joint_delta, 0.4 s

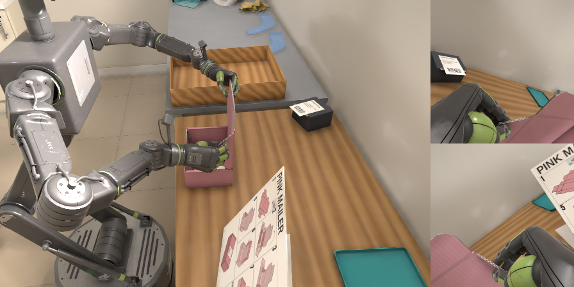R joints 69 61 -100 124 162 48 -4, 511 -137 970, 51 78 -35, 83 -55 -1, 0, tips 16 40 124, 22 54 126, 4 53 125, -13 50 122, -27 51 110. L joints 48 60 -64 95 139 -18 4, 540 163 971, 2 -94 -34, -100 -2 0, 0, tips 14 -41 124, 19 -53 126, 3 -54 125, -12 -53 122, -27 -50 109. Torso joints 428. Base. Camera 510 -961 1639, -2 78 -62, 100 0 -3

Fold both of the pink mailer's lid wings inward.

R500498501499502498498520t500487500i499513500m499513500r500515500l500517500 L502498497501498501502500t504480492i500514494m500503499r500502499l500500500 B500500500
